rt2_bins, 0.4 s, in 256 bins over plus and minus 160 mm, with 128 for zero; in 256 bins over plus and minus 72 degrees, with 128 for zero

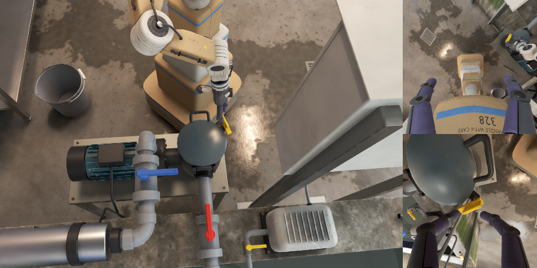R 436 -346 855, 31 -10 -95, -42 88 -23, 39, tips 0 -28 146, 0 27 146. L 347 -1 1336, 0 0 -100, 0 -100 0, 126, tips 0 75 146, 0 -74 147. Camera 659 -803 1852, -22 32 -92, 76 65 4

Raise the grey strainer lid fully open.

0 97 131 129 112 121 150 178 128 128 128 128 128 128 128 128 128 128 128 128 0 128 128 128 128 128 128
